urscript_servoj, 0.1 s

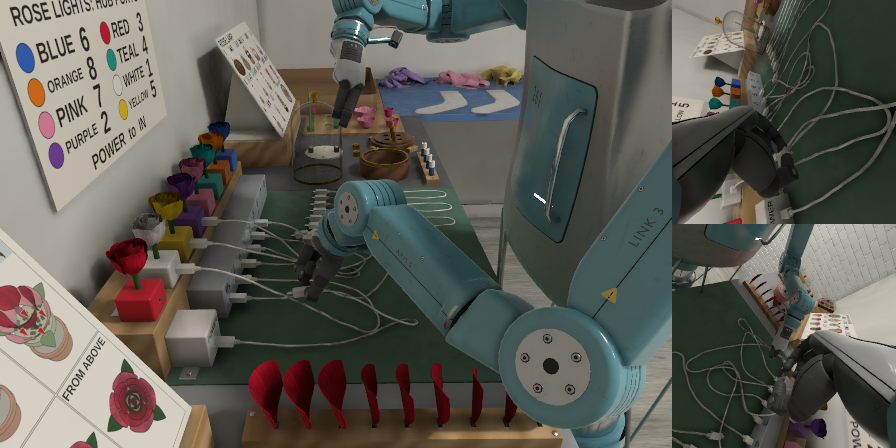R joints 53 68 -43 125 96 -67 -46, 399 -220 257, 24 -1 -97, 0 100 -1, 9, tips 18 30 106, 18 64 108, 6 44 74. L joints 33 16 -56 102 19 -61 -24, 460 -1 60, 43 15 -89, -26 97 4, 1, tips 18 -35 106, 18 -58 109, 6 -44 67. Torso joints 328. Base. Camera 388 608 512, 3 -88 -48, -100 -1 -3
servoj([0.9213, 1.1876, -0.7527, 2.1863, 1.6710, -1.1702, -0.8098]) # right
rq_move(231) # right
set_thumb([0.018, 0.030, 0.106]) # right
set_index([0.018, 0.064, 0.108]) # right
set_middle([0.006, 0.044, 0.074]) # right
servoj([0.5686, 0.2873, -0.9760, 1.7755, 0.3285, -1.0643, -0.4200]) # left
rq_move(252) # left
set_thumb([0.018, -0.035, 0.106]) # left
set_index([0.018, -0.058, 0.109]) # left
set_middle([0.006, -0.044, 0.067]) # left
set_torso([0.328])
set_base([0.000, 0.000, 0.0000])

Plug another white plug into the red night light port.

servoj([0.9216, 1.1869, -0.7531, 2.1848, 1.6706, -1.1711, -0.8104]) # right
rq_move(230) # right
set_index([0.017, 0.064, 0.108]) # right
servoj([0.6705, 0.3975, -0.9521, 1.8429, 0.5383, -1.1493, -0.5459]) # left
rq_move(255) # left
set_thumb([0.020, -0.054, 0.094]) # left
set_index([0.023, -0.038, 0.094]) # left
set_middle([0.006, -0.044, 0.065]) # left
set_base([0.000, 0.000, -0.0001])
